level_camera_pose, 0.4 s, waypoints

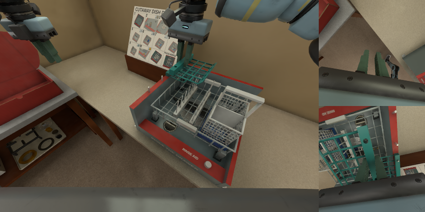R 83 187 367, -1 100 1, -81 -1 59, 17. L -402 193 399, 0 100 -1, 100 0 2, 16. Base. Camera 502, 0 76 65, 100 0 0
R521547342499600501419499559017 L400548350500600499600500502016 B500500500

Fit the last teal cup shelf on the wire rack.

R502563345499600501419499558009
